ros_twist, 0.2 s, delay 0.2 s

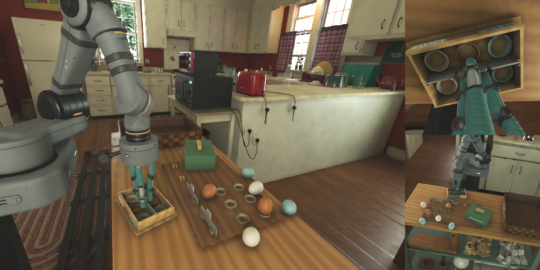R 337 -61 36, 1 0 -100, 69 -72 0, 22. Base. Camera 277 -580 434, 40 85 -35, 91 -42 4

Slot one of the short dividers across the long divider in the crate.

twist: {linear: {x: 0.014, y: -0.002, z: 0.109}, angular: {x: 0.03, y: -0.04, z: -0.05}}
gripper: {position: 0.022}
cmd_vel: {linear: {x: 0.000, y: 0.000}, angular: {z: 0.00}}
